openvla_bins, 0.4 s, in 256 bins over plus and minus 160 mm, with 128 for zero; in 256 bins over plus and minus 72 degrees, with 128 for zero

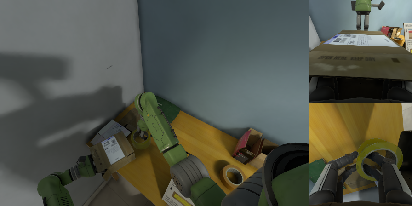R -36 169 767, 0 68 73, -84 39 -37, 11, tips 19 -12 145, 18 15 146, -18 13 146, -18 -13 146. L -213 258 698, 81 -30 50, 57 60 -56, 106, tips 18 62 149, 18 -59 152, -18 -60 152, -18 62 151. Base. Camera 831, 0 -69 -73

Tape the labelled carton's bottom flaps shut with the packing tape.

120 136 125 128 128 128 0 128 128 128 128 128 128 128 128 128 128 128 128 129 130 127 128 128 128 255 128 128 128 128 128 128 128 128 128 128 128 128 128 128 128
